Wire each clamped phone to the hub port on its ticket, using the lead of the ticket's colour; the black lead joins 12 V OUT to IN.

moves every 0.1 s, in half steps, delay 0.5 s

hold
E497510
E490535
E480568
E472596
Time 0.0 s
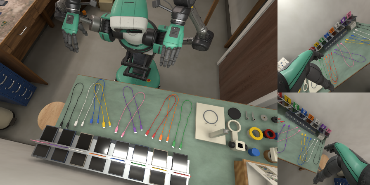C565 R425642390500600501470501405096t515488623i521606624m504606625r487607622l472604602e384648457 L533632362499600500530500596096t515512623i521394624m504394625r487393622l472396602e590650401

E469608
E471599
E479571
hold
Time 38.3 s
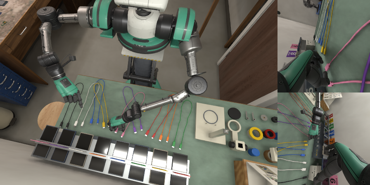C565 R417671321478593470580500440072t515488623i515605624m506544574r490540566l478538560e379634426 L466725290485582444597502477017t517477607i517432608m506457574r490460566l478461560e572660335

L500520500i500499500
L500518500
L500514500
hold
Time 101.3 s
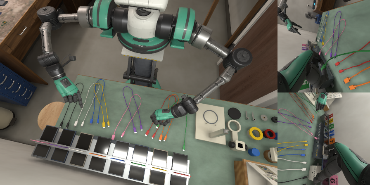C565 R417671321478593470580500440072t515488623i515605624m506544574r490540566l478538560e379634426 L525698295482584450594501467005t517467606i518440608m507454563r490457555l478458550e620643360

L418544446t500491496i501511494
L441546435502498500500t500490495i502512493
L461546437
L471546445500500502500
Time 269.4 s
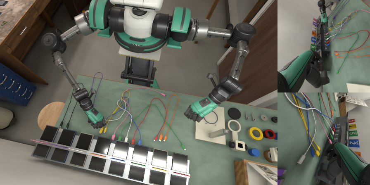C565 R435717297472581449592509463016t517525606i517568608m506544574r490540566l478539560e383652396 L570671297509593464597500524014t517473606i517433608m507456574r490460566l479461560e628632391

R514504491496500491500t501498502
R509508496
R504516499
R500524500t498500500
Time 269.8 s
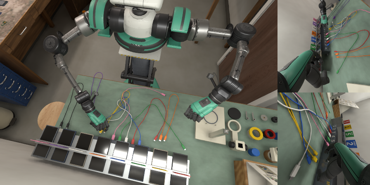C565 R442718293482582446593496463045t515507620i515588623m506544574r490540566l478539560e384654394 L571671297509593464597500524014t517473606i517433608m507456574r490460566l479461560e628632391

R498530500t499500500
R500526500
R500518500
R500508502
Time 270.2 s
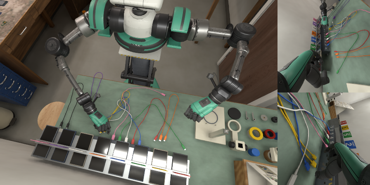C565 R445720291487582444592489463049t516504624i515591625m506544574r490540566l478539560e386656393 L571671297509593464597500524014t517473606i517433608m507456574r490460566l479461560e628632391

hold
R503506505
R508504510t503500500
R512504516t504500500
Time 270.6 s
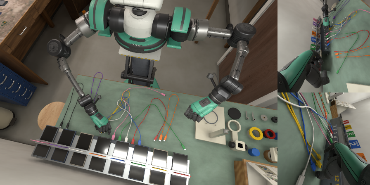C565 R445725291487582444592490463049t515503624i515591625m506544574r490540566l478539560e387658393 L570671297509593464597500524014t517473606i517433608m507456574r490460566l479461560e628632391

R512502518t506501500
R509502512t507501501
Rt507501501
Rt507501501
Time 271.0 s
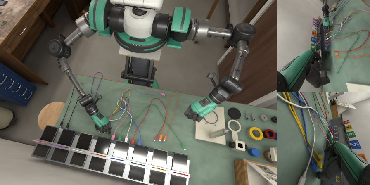C565 R446726292486581444592490463050t511503624i515591625m506544574r490540566l478539560e387659393 L571671297509593464597500524014t517473606i517433608m507456574r490460566l479461560e628632391

hold
R500502502t508501500
R500494502t508501500
R500484502t508501500
